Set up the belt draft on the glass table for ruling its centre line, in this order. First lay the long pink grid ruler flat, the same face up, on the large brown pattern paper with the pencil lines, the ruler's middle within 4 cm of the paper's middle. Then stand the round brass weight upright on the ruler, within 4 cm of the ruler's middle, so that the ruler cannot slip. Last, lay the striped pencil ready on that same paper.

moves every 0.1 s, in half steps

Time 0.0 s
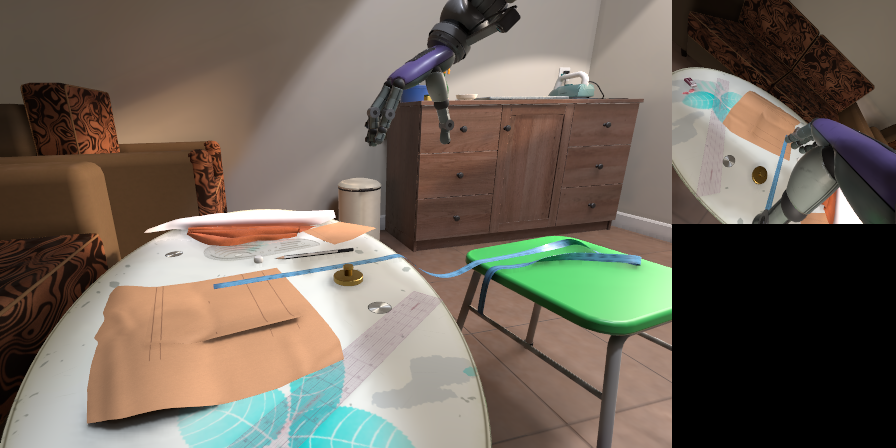C517 R527512393500600500403500475093t515490622i521603619m504605623r487605619l472601598e561455381

hold
R496496489500494500500t500504500i500497501m500496500r500496500l500498501
R490492473500484500500t500507500i500494502m500493500r500493500l500495503
R484488454500472500500t500510500i500491503m500490500r500490500l500493504
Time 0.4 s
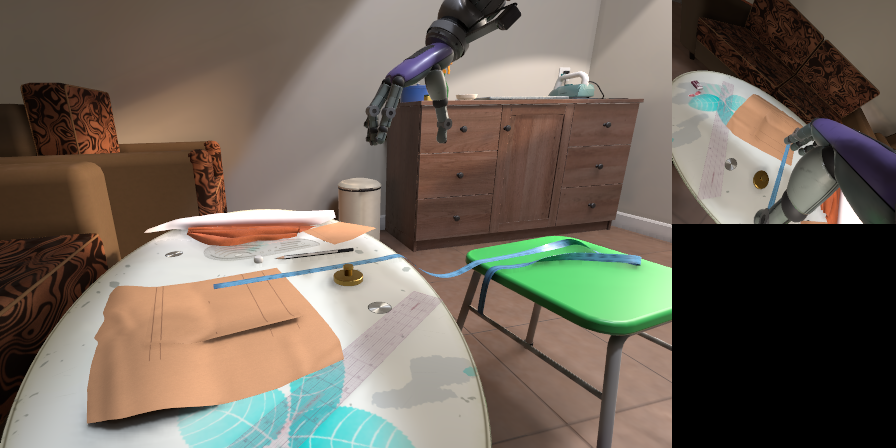C517 R526511390500600500405500469089t515496622i521599620m504600623r488600620l472598600e560454380

R479486439500462500500t500510500i500490503m500489500r500490500l500493503
R475484430498456500500t500511500i500489502m500489500r500490500l501493503
R472482426498454502500t500511500i500489501m500489500r500490500l501493503
R472482424498452502500t500510500i500489501m500489500r500489500l500494502
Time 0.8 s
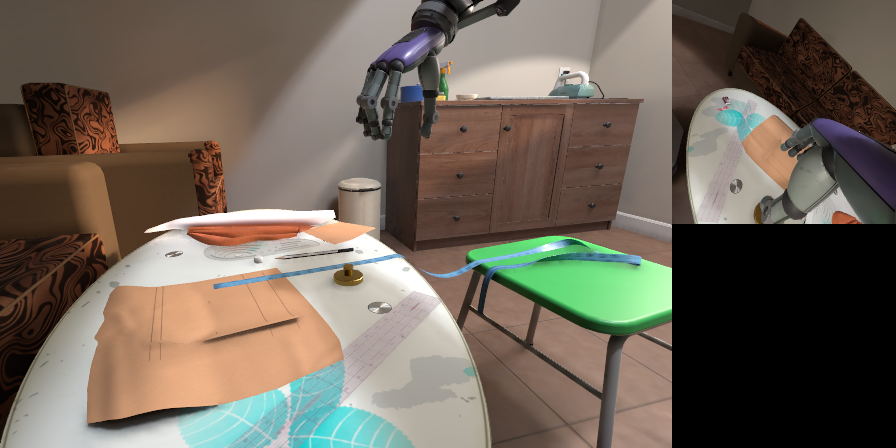C517 R522508378500600500416500445065t515507622i521587623m504588623r488588620l472590604e553452374

R474482424498452500500t500507500i500494500m500494500r500490500l500493502
R474482424498452500500t500506500i500496500m500495500r500496500l500492502
R474482426498452500500t500505500m500496500r500497500
R475482428498454500500t500498500i499500500m500499500
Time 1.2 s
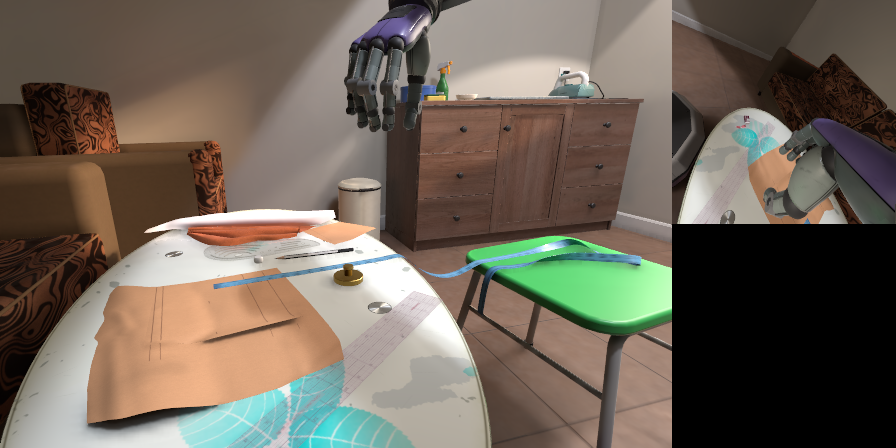C517 R517505363499600500439499421049t515516622i521580623m504579623r488580620l472581606e544449366

R476484434498458500500t501506499i500493500m500496500
R481488447498468500500t500498500i500499500m500499500
R486492464498478500500t500501500i500499500
R492496481l500499500
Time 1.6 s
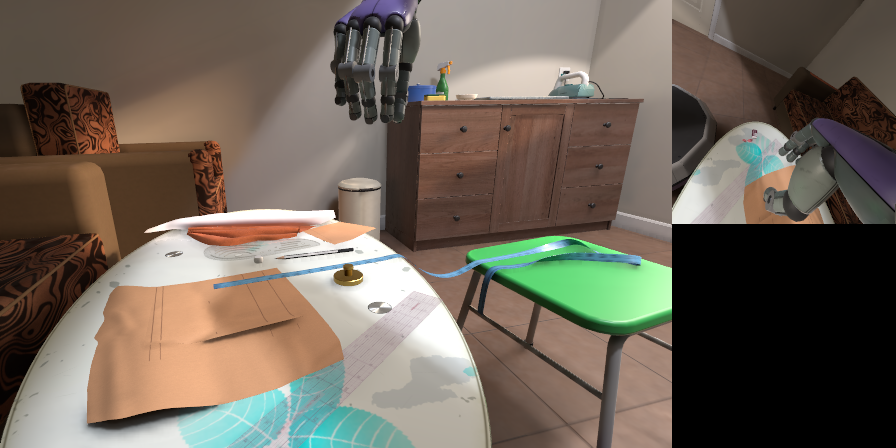C517 R513502352499600499460499408046t515516622i521577623m504578623r488579620l472580607e536447360

R496498493498496500500t500501500
hold
Rl501499500
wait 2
R500504500
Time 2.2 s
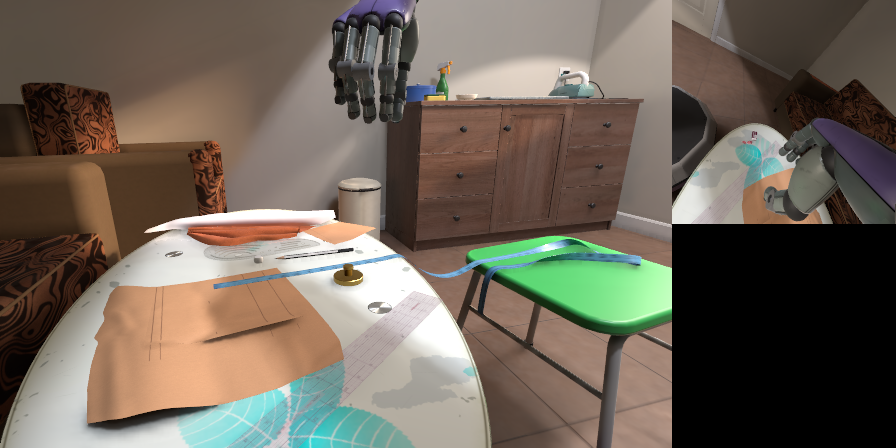C517 R513502351499600498461498408046t515517622i521578623m504578623r488579620l473578607e536447360

R500514500e500516498
R500526500e500528498
R500536498e502538500
R500544498e500544500
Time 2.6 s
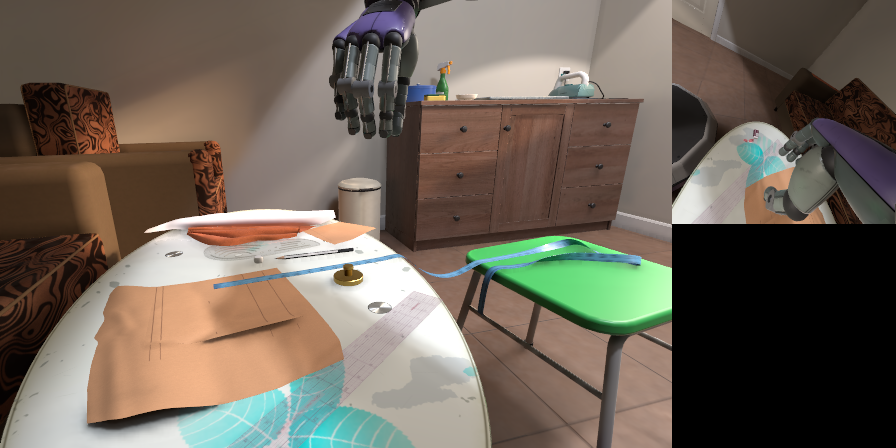C517 R513507351499600498460498408046t515517622i521578623m504578623r488579620l473578607e536452360

R500552500e500552500
R500552500e502552502
R502550500e502550500
R502542498e502544498
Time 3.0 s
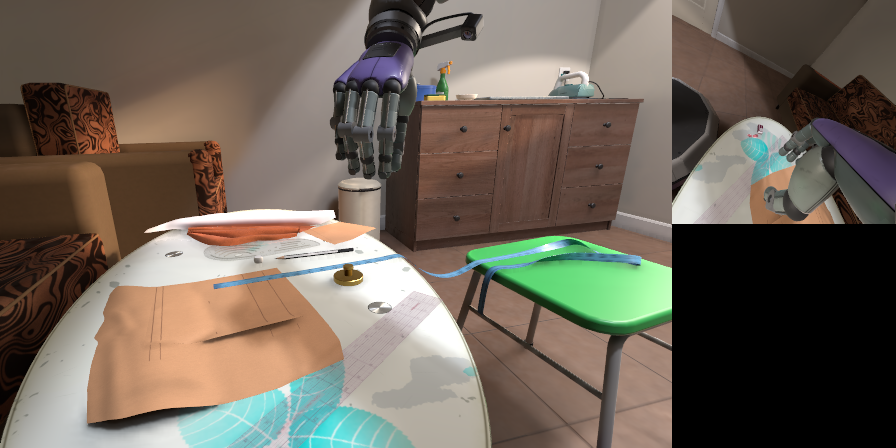C517 R513517351499600498460498408046t515517622i521578623m504578623r488579620l473578607e536462360

R500544500e500546498
R500542500e500544500
R500546500e500546500
R500540498e500540500
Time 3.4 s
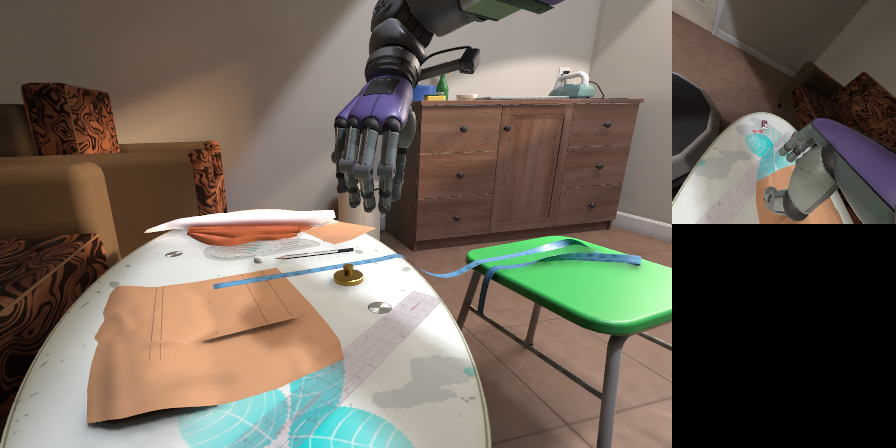C517 R513526351499600498460498408046t515517622i521578623m504578623r488579620l473578607e536471360

R500538498e500540498
R500540500e500542500
R500544500e500546500
R500550500e500550500
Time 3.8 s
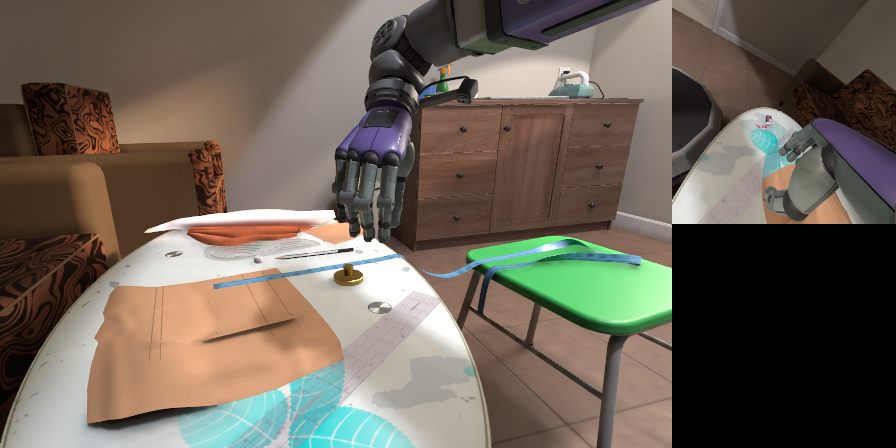C517 R513534351499600498460498408046t515517622i521578623m504578623r488579620l473578607e536480360

R500544500e500544500
R500538500e500538500
R500532500e500534500
R500538498e502540500
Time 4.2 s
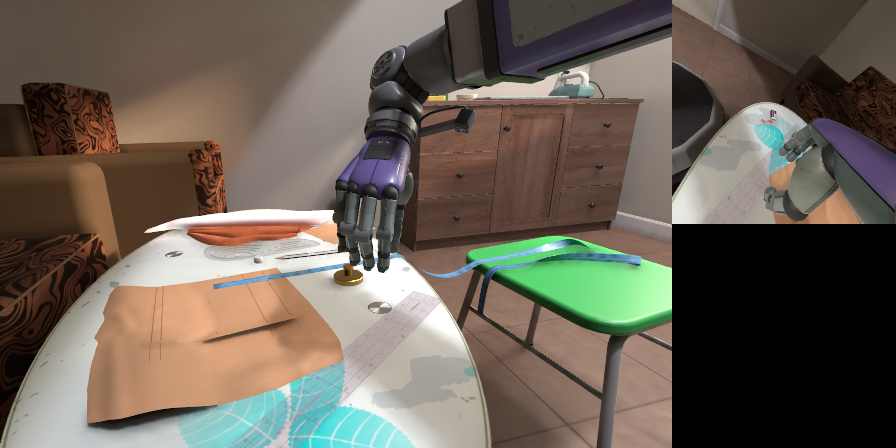C517 R513542351499600498460498408046t515517622i521578623m504578623r488579620l473578607e536488360

R500542498e500544498
R500546500e500548500
R500546500e500548500
R500546500e500548500
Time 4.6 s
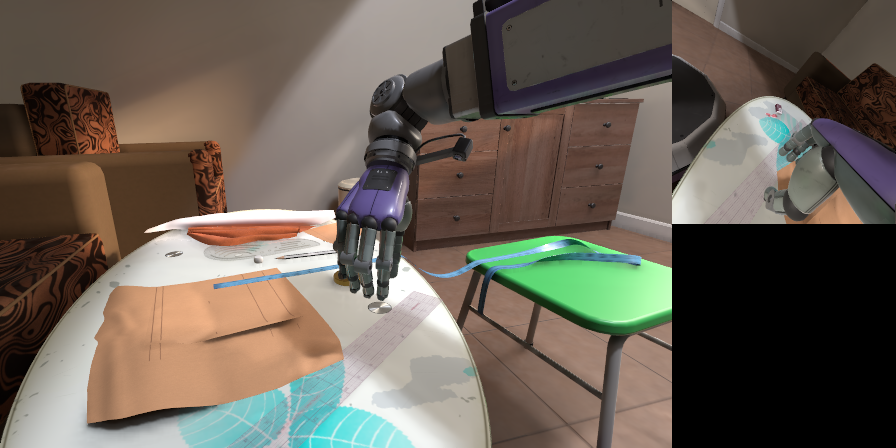C517 R513551351499600498460498408046t515517622i521578623m504578623r488579620l473578607e536497360

R500542500e500544498
R500532500e500534500
R500522500e500524500
hold
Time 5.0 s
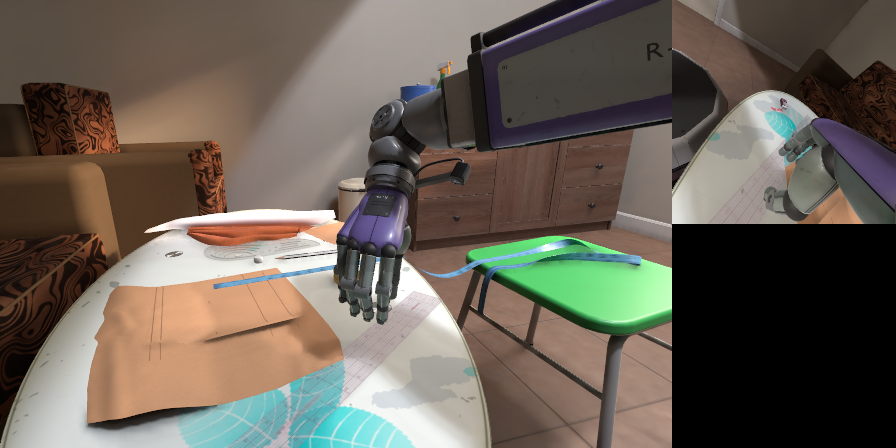C517 R513559351499600498460498408046t515517622i521578623m504578623r488579620l473578607e536504360

hold
hold
hold
hold
R500526502
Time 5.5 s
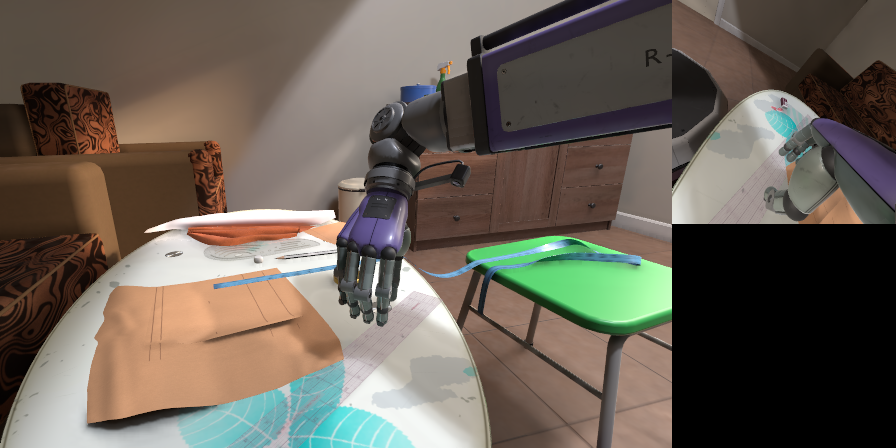C517 R513559351499600498460498408046t515517622i521578623m504578623r488579620l473578607e536504360

R501548506
R501554506
R499542504
R500532500
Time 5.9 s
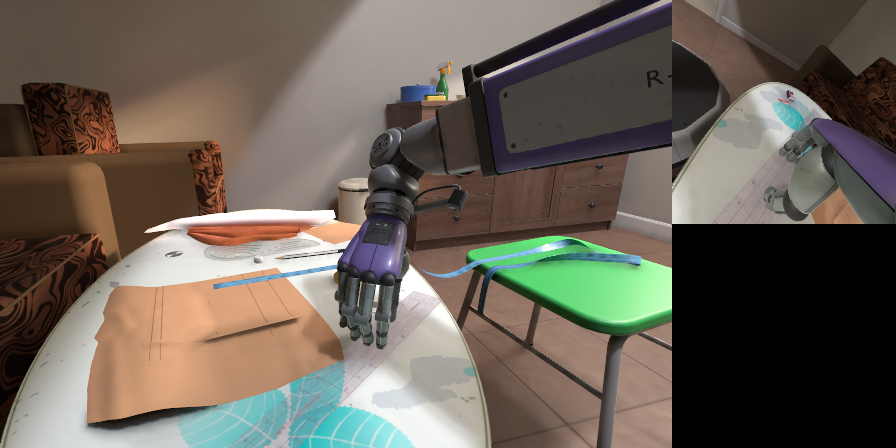C517 R513569352499600498461498408046t515517622i521578623m504578623r488579620l473578607e535512361

R500524500
R500514500
hold
hold
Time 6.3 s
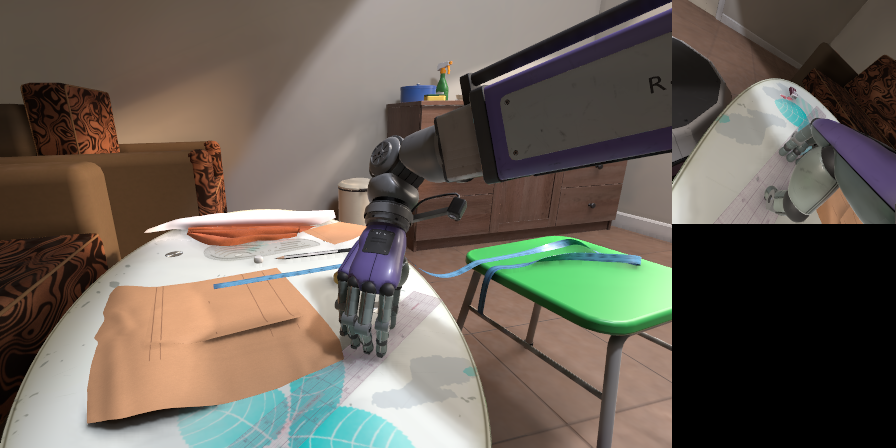C517 R513571352500600499460499408045t515518621i521578623m504578623r488579620l473578607e535514361

R500508498
R502506500
R512506510t499500501
R523506520
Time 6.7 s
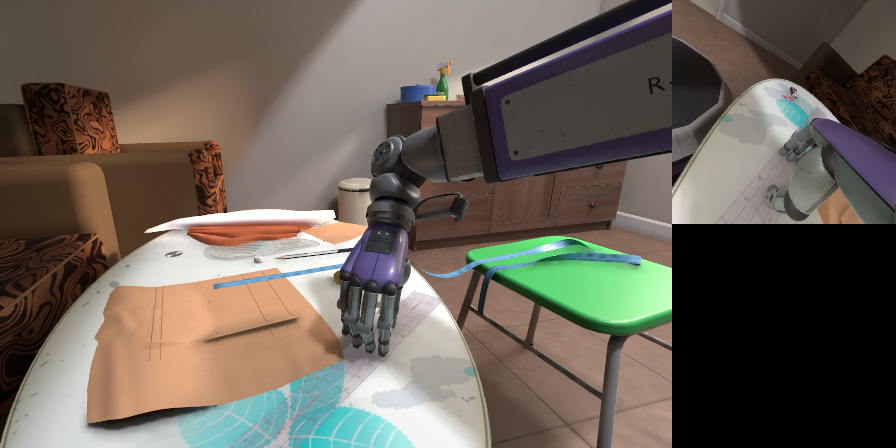C517 R514571353500600499461499408041t513521621i521578623m504578623r488579620l473578607e536514361

R535506530
R540506535t502494502
R544506536t502492502
R545506538t503490502
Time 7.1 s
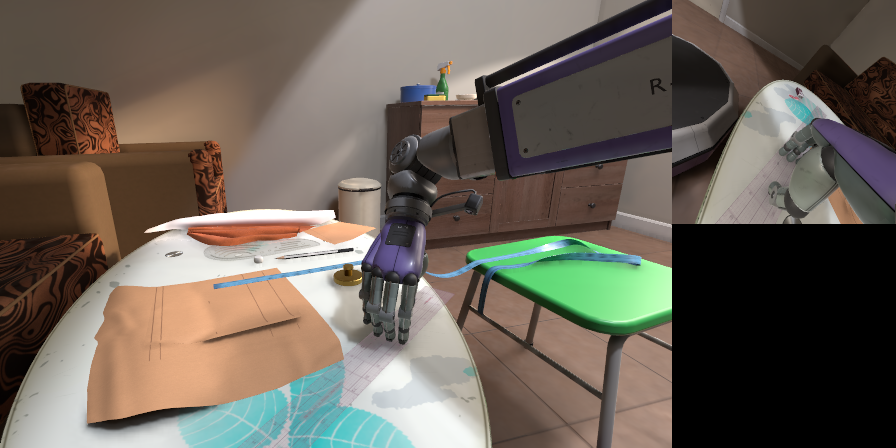C517 R522571360499600499461498408038t513524621i521578623m504578623r488579620l473578607e542514366

R545506538t503488502
R545506538t503487502
R538506533t502487502
R530506526t501488502
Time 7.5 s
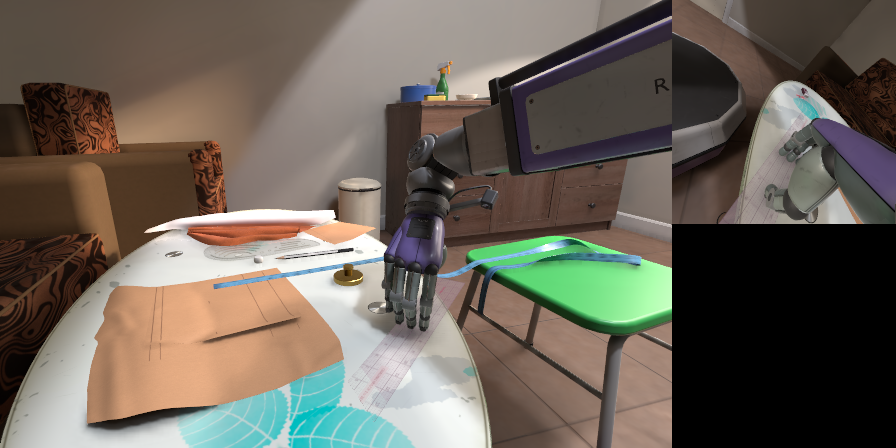C517 R530571366499600499460498408043t516519622i521578623m504578623r488579620l473578607e548514372

R517506515t501489502
hold
Rt501489501
Rt500491501
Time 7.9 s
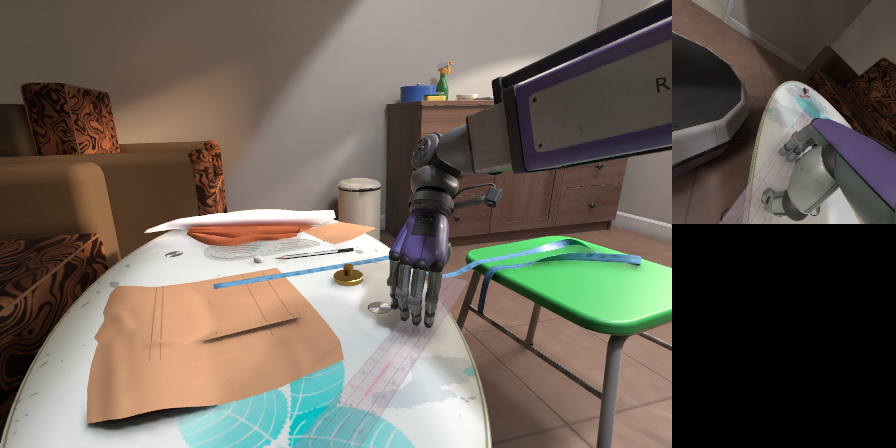C517 R531570368500600499460499408049t517514623i521578623m504578623r488579620l473578607e550514374

Rt499494501
hold
R503500504498502500500t498500500i500496500m500497500r500497500l499492501
R508482507502510498500t498505499i500494500m500495500r500493500
R515466513503522495500t499510499i500494500m500495500
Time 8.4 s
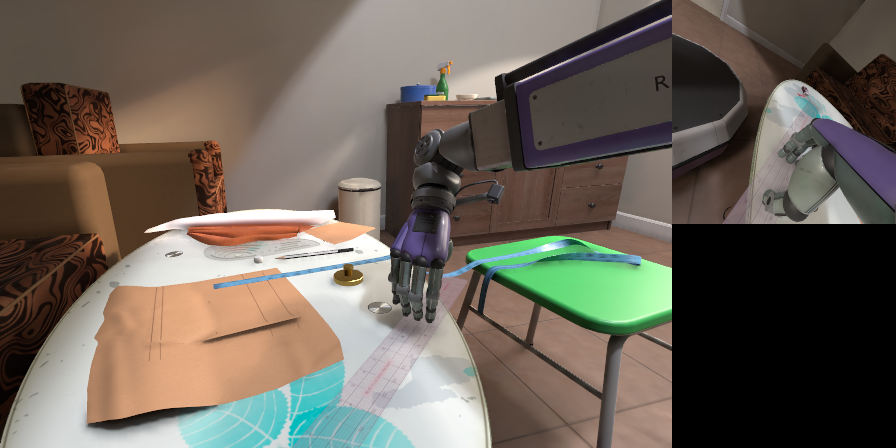C517 R532568368501600500456501410043t515516622i521573623m504574623r488574620l472571608e550512374

R524464519502536491500t500512499i500493500m500495500r500494500
R530474528501548487500t500510500m500495500r500495500
R536484535501558485500t500504500i500497500m500496500
R537488541501564484500m500499500
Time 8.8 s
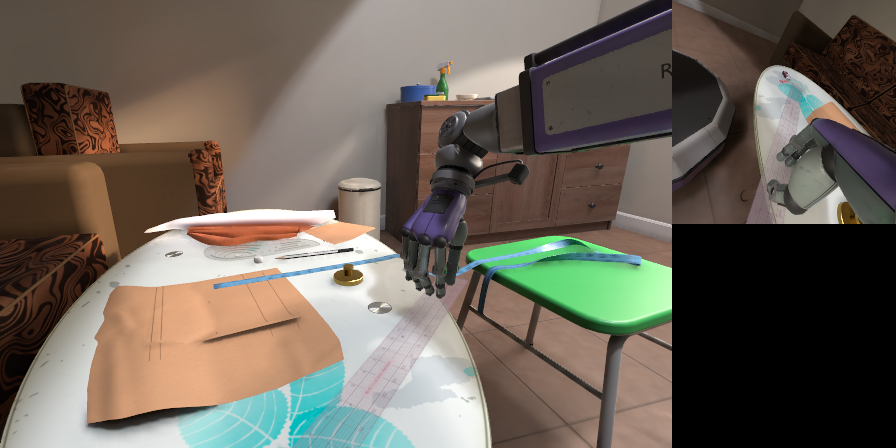C517 R539564375509600499429506430027t515526622i521567623m504569623r488568620l472570608e559507374

R537492541499566484500t500501500m500499500
R535494540497566484500
R532494538495564487500
R531494539493564487500t500501500
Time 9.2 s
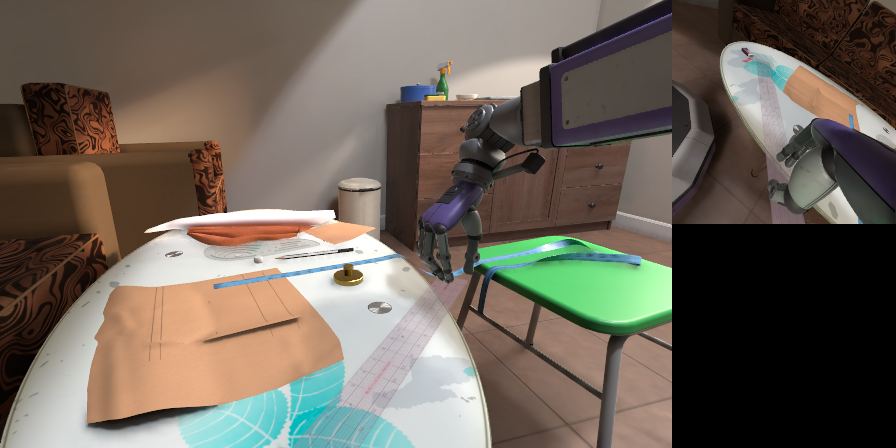C517 R546562383517598489406513468026t515527622i521567623m504568623r488568620l472570608e568505376

R528496537489564486500
R528496535483562485500
R527496533479560486500
R525496534475560487500
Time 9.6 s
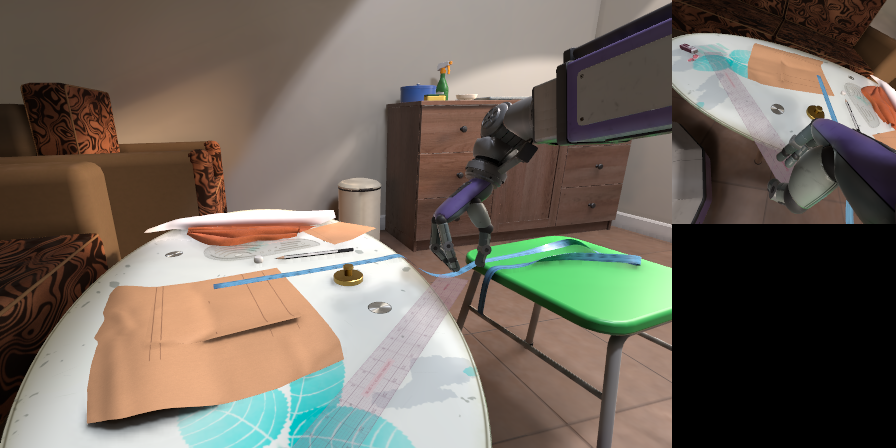C517 R552561389518593469403521508026t515527622i521567623m504568623r488568620l472570608e574504381

R523496532471558488500
R523496530469556486500
R520498527467556487500
R517498525466554485500
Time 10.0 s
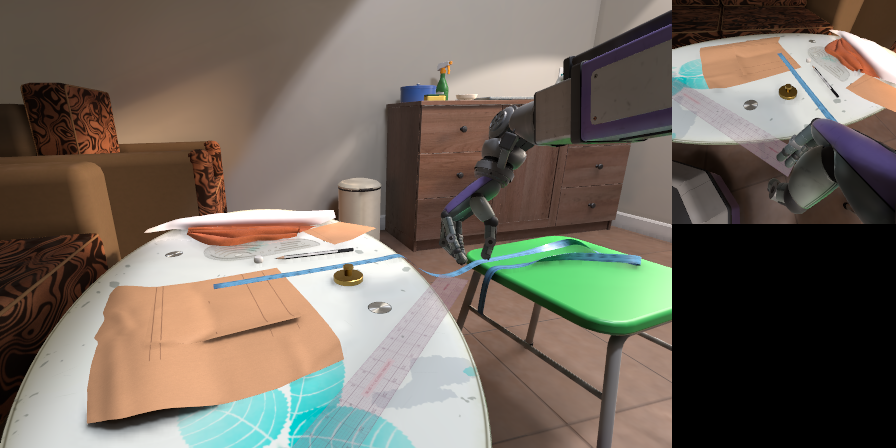C517 R556561394508582443415535539026t515527622i521567623m504568623r488568620l472570608e580506389

R515500523464554485500
R515502523462554485500
R512504520462552483500
R510504518461550481500
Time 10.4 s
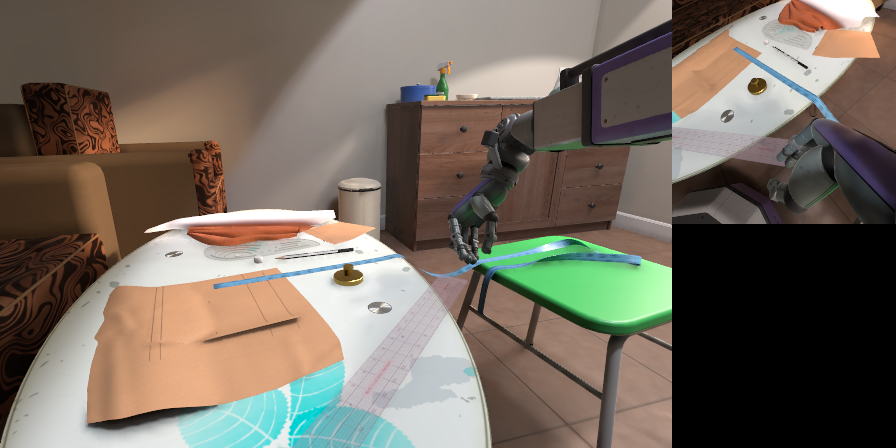C517 R558560398492564424437556554026t515527622i521567623m504568623r488568620l472570608e584509397

R506506519461550481500
R504510518459550482500
R501516516459550480500
R499520515461550478500
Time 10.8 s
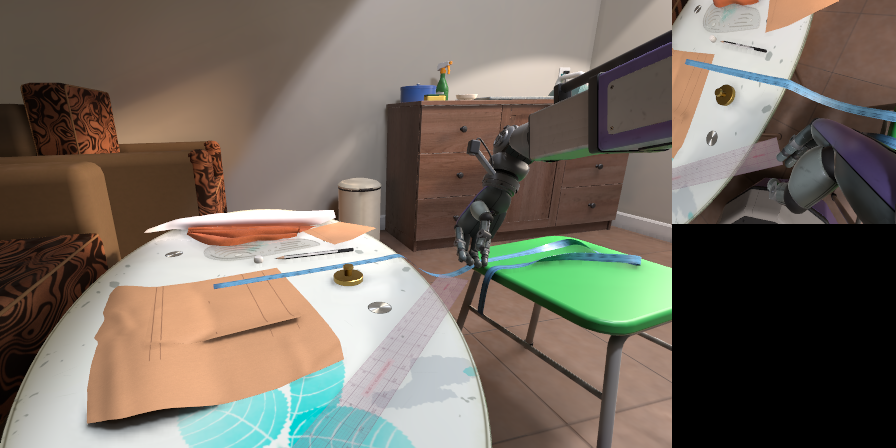C517 R558562401471544415465578552026t515527622i521567623m504568623r488568620l472570608e587513404

R497526515460548476500
R495532513460546474500
R492538512460546474500
R489540508462544473500
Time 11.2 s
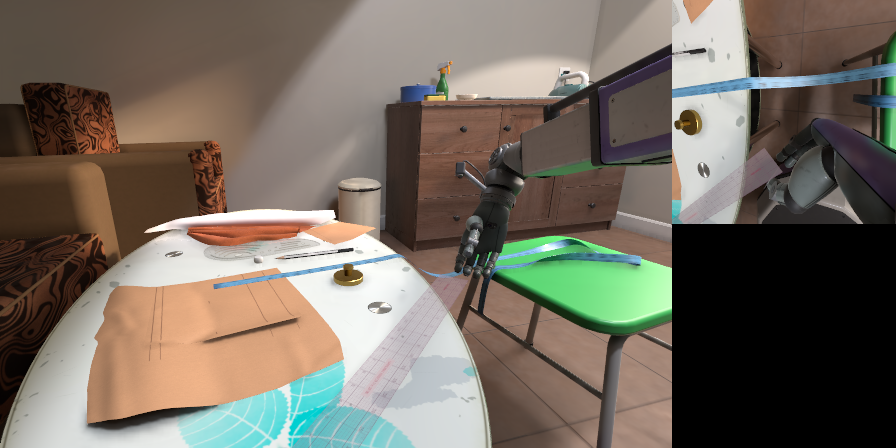C517 R556569404449527418495594534026t515527622i521567623m504568623r488568620l472570608e587521409

R486542501461542478500
R482536492460534486500
R477524476464522501500
R473512467470510512500
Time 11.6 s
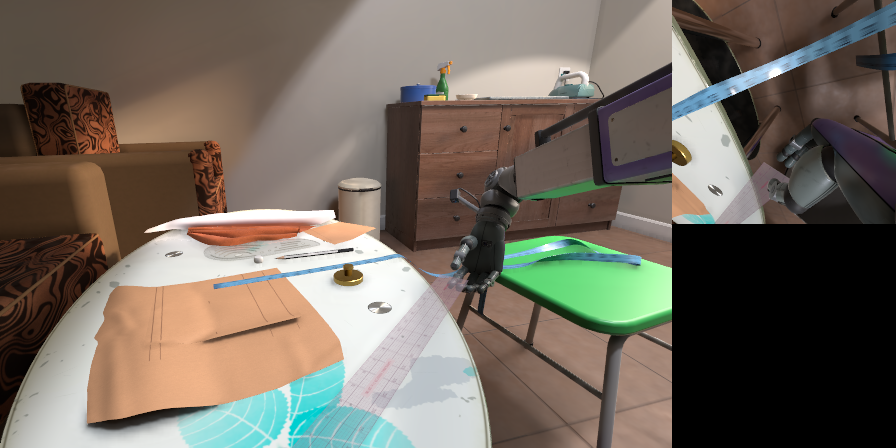C517 R552574402435512425507599510026t515527622i521567623m504568623r488568620l472570608e587531411

R474506465477502517500
R482504471482500514500
R490502484
hold
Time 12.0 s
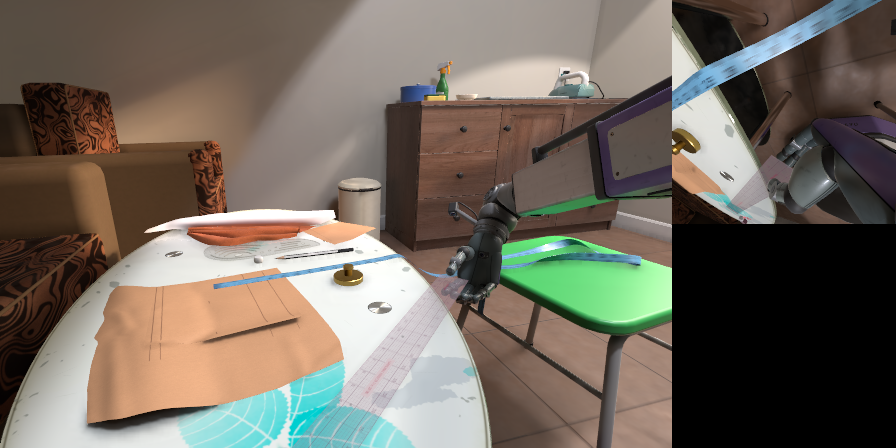C517 R548575397434497425498600497026t515527622i521567623m504568623r488568620l472570608e586538409

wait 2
Rt500503500i500496500m500497500r500496500l500496500
Rt500505500i500493499m500495500r500494500l500494500
Rt500505500m500495500r500494500l501494500
Rt500505500i500495499m500495500r500494500l501495500
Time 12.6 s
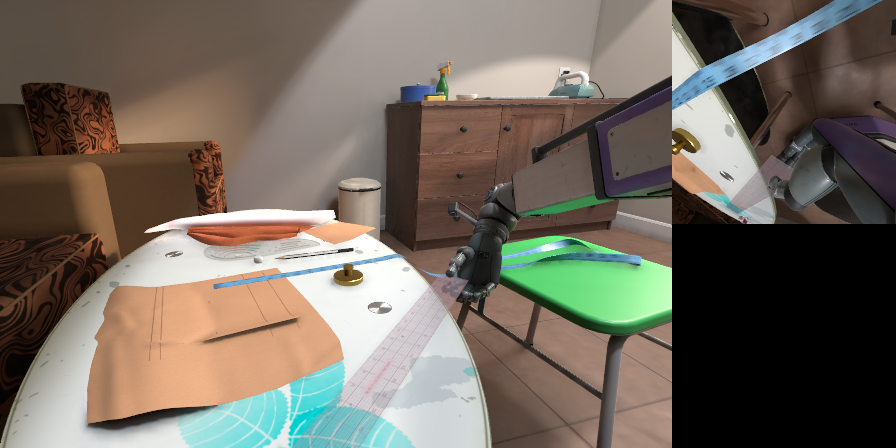C517 R548575397434497425498600498018t515531622i521562623m504564623r488563620l472566608e586538409

Rt500505500i500498500m500495500r500494500l500496500
Rt500504500m500495500r500494500l500496500
Rt500504500m500495500r500494500l500496500
Rt500505500i500497500m500495500r500495500l500495500
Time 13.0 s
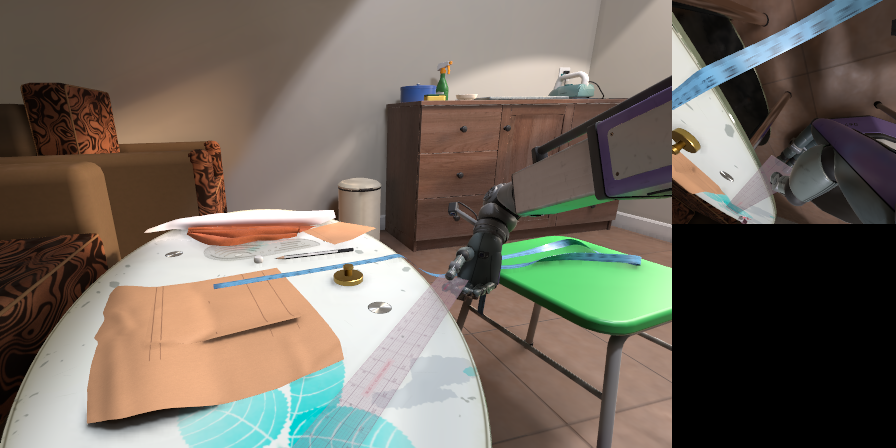C517 R548575397434497425498600498007t515537622i521560622m504557623r488555620l472560608e586538409

Rt500505500i500496499m500495500l500495499
Rt500505500i500496499m500495500l500495499
R500490498498500502500t500500499i500496499
R500468498496500503500m500499499r500499499l500500501
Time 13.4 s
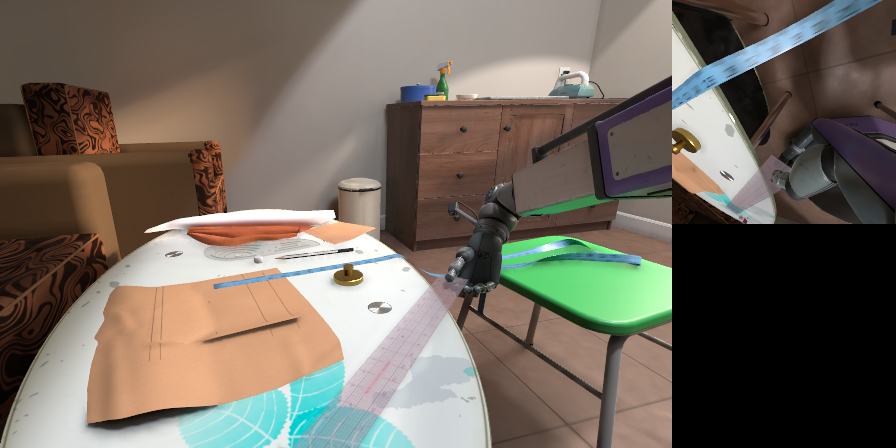C517 R548574397434496425498600497000t515540623i521555621m504553624r488552620l472554607e586538409

R498448498495500505500i500498499
R498436498495500505500t500506498i500499500m500498499r500499499l500498500
R489432494493504506500t502520492i500493498m500494498r500498499l500496499
R473434489493512506500t504531484i499487495m501490496r501497499
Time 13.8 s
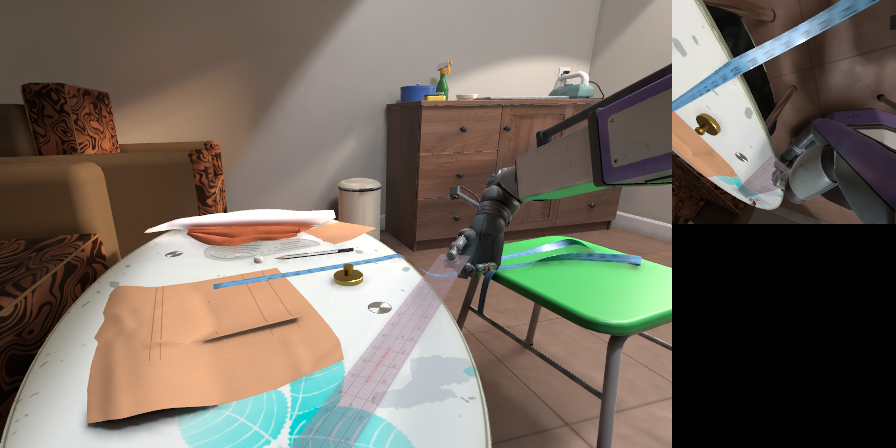C517 R548564396434492425495600494000t515540622i521554621m504552623r488551619l472553607e587530409

R454444483493520508500t505532481i499482492m501488494r501497499
R436466477495528505500l500499500
R425484473497532505500i500482492r500498499
R423494471498534502500t504531481i500482492
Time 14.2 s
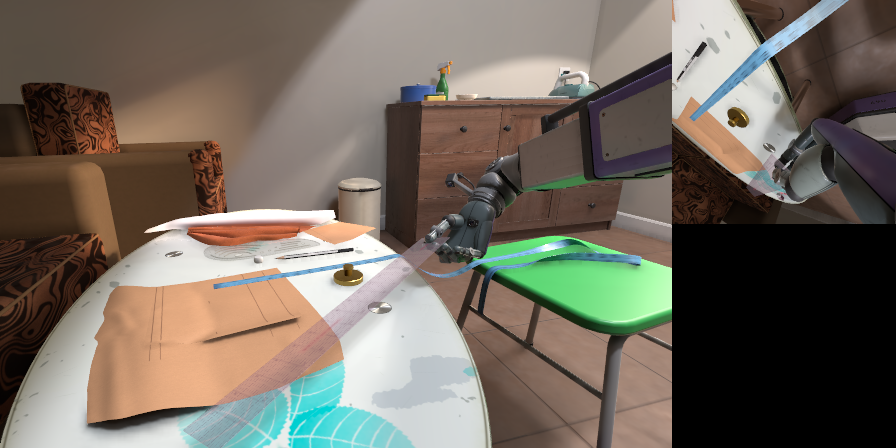C517 R535555392422487438490599492000t516542621i520554621m502551623r488548618l472550606e582525399

R423498473500536502500
R421498474500536502500
R419498472498536502500
R421498472498536500500
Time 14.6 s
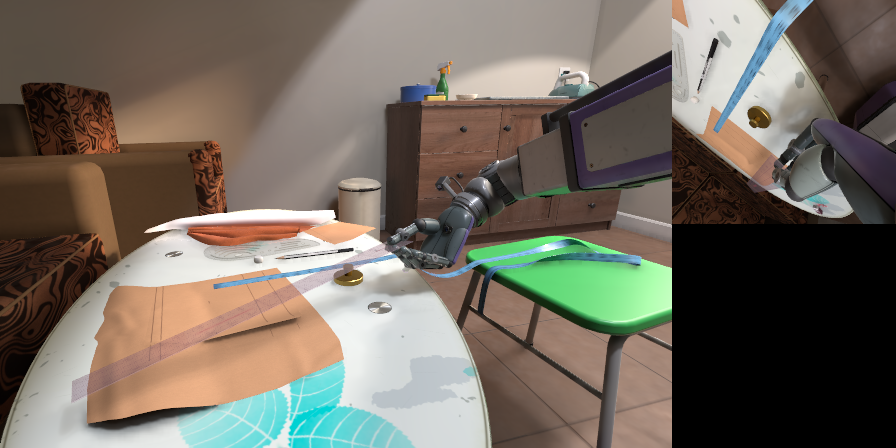C517 R519554388410486458487599495000t516542621i521553621m502551623r488548618l472550606e574524384

R420500470498536500500
R420500470500536500500
R427498474500534500500
R445498479500526500500
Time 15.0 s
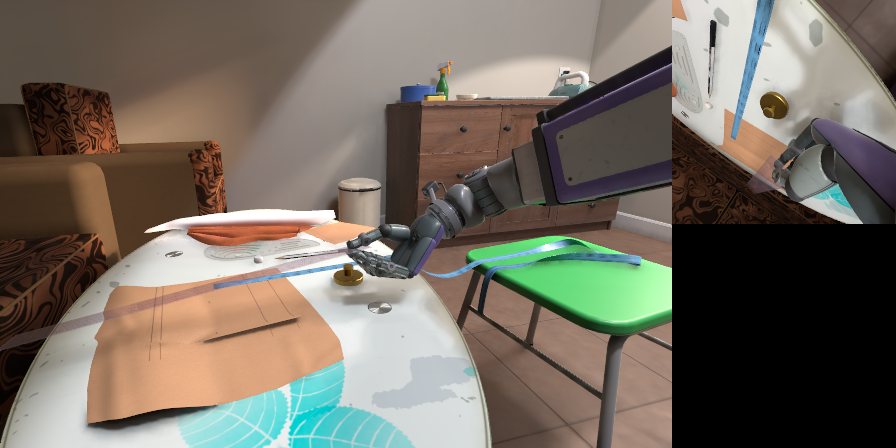C517 R503554383403485480486599497000t516542621i521553621m502551623r488548618l472550606e564523368

R462500485498518500500
hold
hold
Rt503531481i499481491m503488494
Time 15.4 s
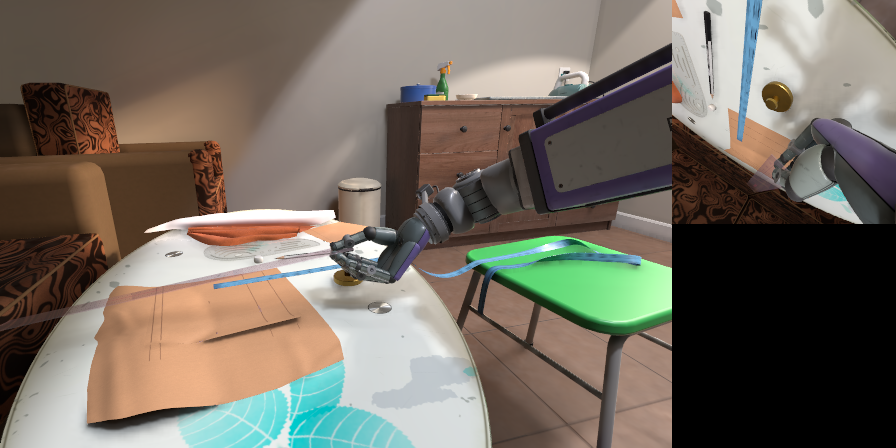C517 R499554382402485488485599498000t516542621i521553621m502551623r488548618l472550606e561523363

hold
hold
R500504500503500493500t502531482i499482492m498490495
R502510502503500483500
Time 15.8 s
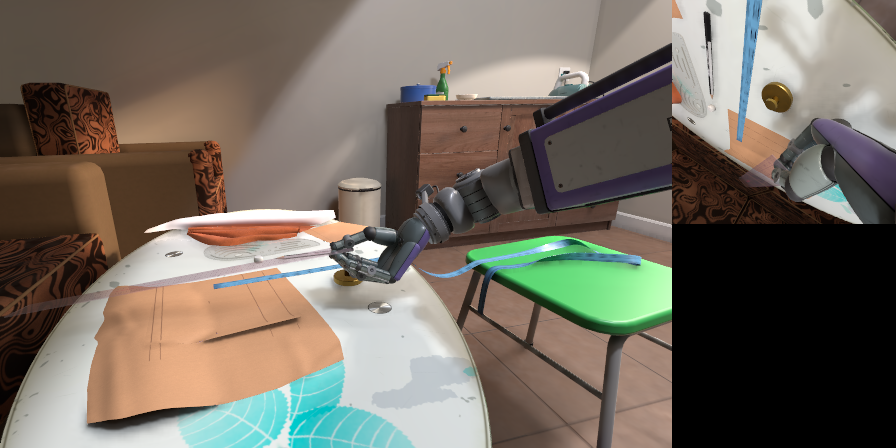C517 R499554382402487488487599498000t516542622i521553620m506551623r488548618l472550606e561523363

R502516502503500477500
R502518502503500475500m502488494
R502518502503500473500
R503518504503500473500
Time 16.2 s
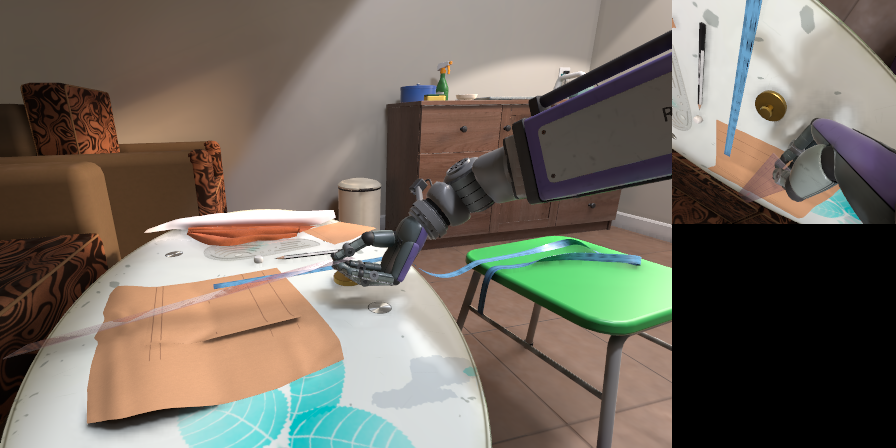C517 R499558382401501488501600500000t515542621i520554621m502550623r488548617l472550606e558519363

R502516502503500475500i500480491m503489494
R502514500503500477500
hold
R500502500501500494500t501530482m498491495
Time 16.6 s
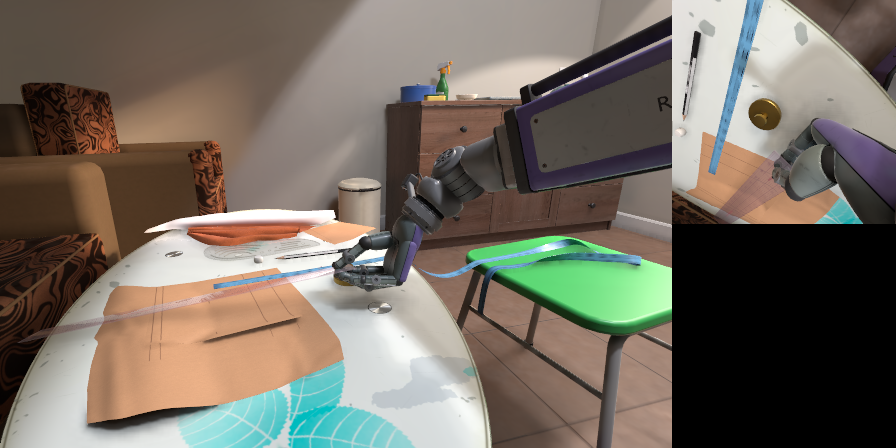C517 R500562382402518488518598502000t517542621i521554621m507551623r488548618l472550606e555516363

R500500500
hold
Rm502489494
R500500498501500494500t500519491i499487495m502493497r500499500
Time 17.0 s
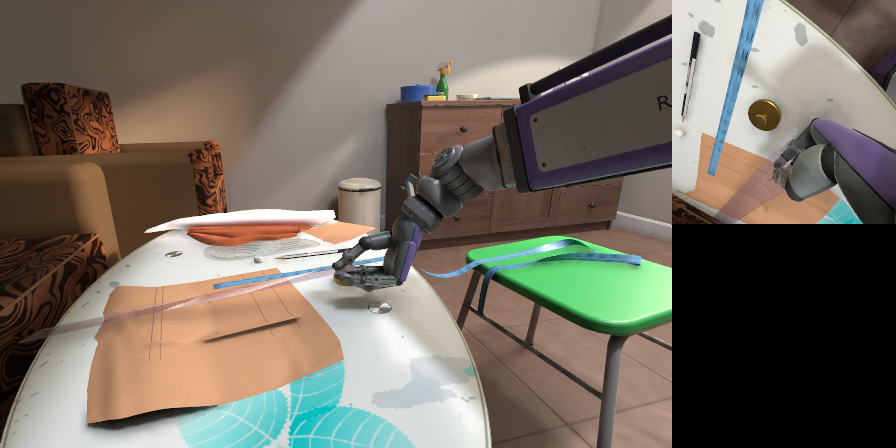C517 R500562383403519488519598502000t516543621i521554621m502550623r488549618l472550606e555516363

R500502498503500483500t500503499i500498500m501499500r500499500
R498502500504500471500t500499500i500501500m500501500r500501500
R498504500504500462500l500501500
R498504500504500460500t500500499m500501499r500502500l500502500
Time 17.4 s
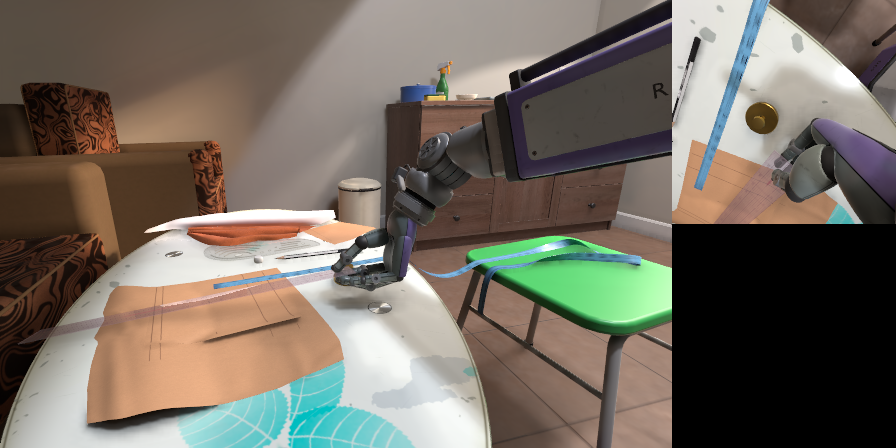C517 R500563382407535488535594504000t516540622i521556621m502552623r488550618l472550606e549512363

R498506500506500458500t500500499i500501500m500502499
R496508499506500458500t500498499i500503501m500504500r500504500l500504501
R496508499506500458500t500494499i500507501m500510500r500507500l499509502
R496508499506500458500t499490500i500510501m501511500r500511500l501511501
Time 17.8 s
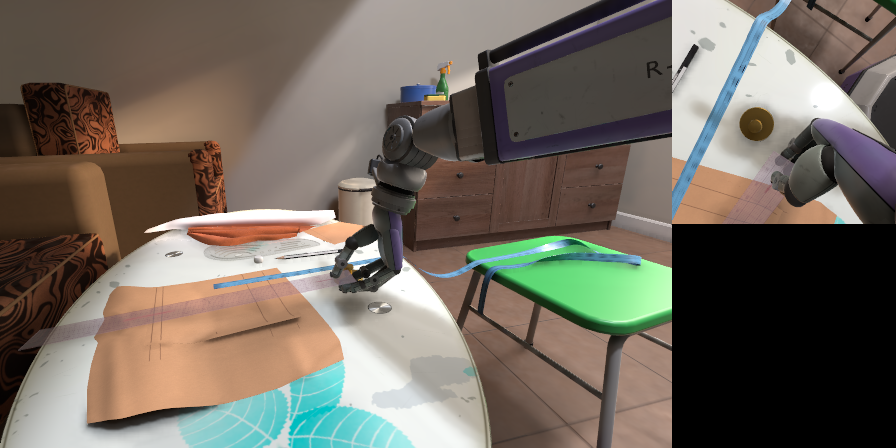C517 R500566382421560490560580507008t516536621i521561622m502557623r488555619l472555607e538507362

R496508499506500458500t499490500i500509501l500512501
R496508499504502458500t499496501i500503500m502504500r500507501
R498508500504502460500t500501500l500506500
R502506502503500467500i500497499
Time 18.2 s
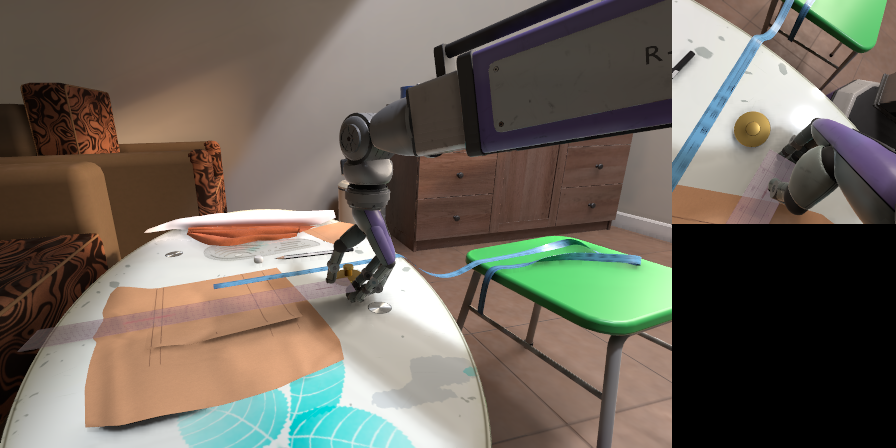C517 R501568383441580493580559509023t515528622i521567623m504565623r488565619l472567608e525506362

R509502504503500475500t500502500i500498500
R515494505502500481500
R518482507502500479500i500499500
R516466509503500475500
